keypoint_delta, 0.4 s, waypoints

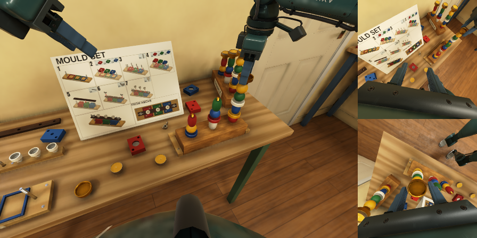R 200 256 449, 1 100 -1, -47 0 -88, 54. L -192 124 328, 32 81 48, 84 -1 -55, 51. Base. Camera 504, 0 70 72, 100 0 0

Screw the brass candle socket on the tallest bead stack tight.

R501501501442501506552500494 L500500500 B500500500
